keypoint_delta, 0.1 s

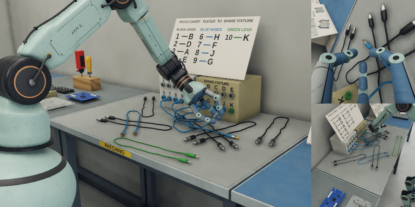R 196 346 1087, 61 62 -49, -47 79 40, 27, tips 0 -21 147, 19 11 147, -18 10 147. Base. Camera 415, -1 26 97, 100 4 0

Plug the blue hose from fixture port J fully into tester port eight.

R501503499502495498498503502t500500500i501500500m499500500 B500500500
